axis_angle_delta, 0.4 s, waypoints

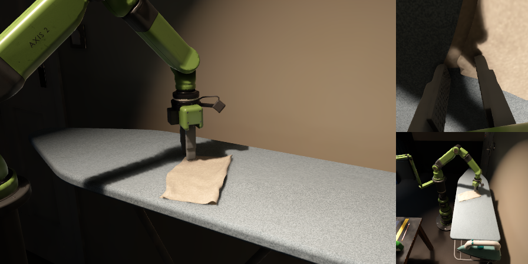R 413 208 883, 0 0 -100, 14 -99 0, 31. Camera 266 -715 1251, 18 94 -31, 98 -19 -3

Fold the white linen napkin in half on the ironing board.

position: -0.5 3.4 0.2; rotation: 0.43 0.17 0.89 0.2; gripper: 3.2
